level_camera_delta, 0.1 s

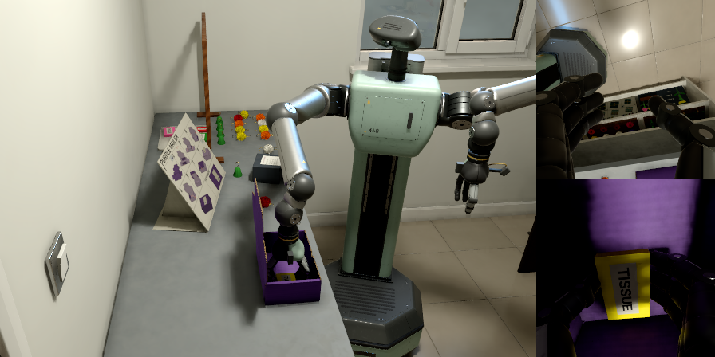R 69 960 1108, 1 100 0, 99 -1 10, 52, tips 0 -36 145, 23 33 147, 0 33 147, -23 34 147. L 616 784 1261, 1 100 0, -20 0 -98, 49, tips 0 34 145, 23 -33 146, 0 -32 146, -23 -32 146. Base. Camera 981, 1 49 87, 100 -1 0

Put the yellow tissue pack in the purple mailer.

R500496500500500500501t500500500i500501500m500501500r500501500 L500500500500500500501t500500500i500500500m500501500r500500500 B500500500
